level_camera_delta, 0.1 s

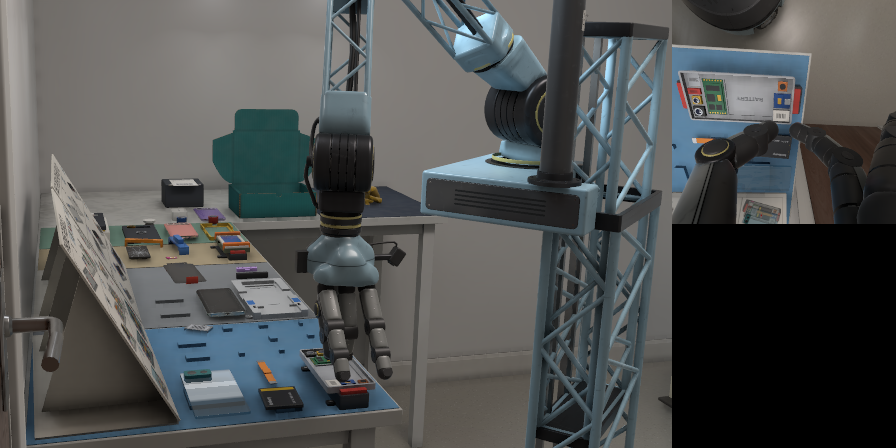R 14 448 1227, -1 100 -1, 30 -1 -95, 13, tips 0 -19 176, 30 123 159, 0 17 178, -30 125 157. Base. Camera 1336, 1 21 98, 100 -3 0

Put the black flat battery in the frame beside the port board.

R494500512500500500503t500498500i500503497m500503500r500500500 B500500500
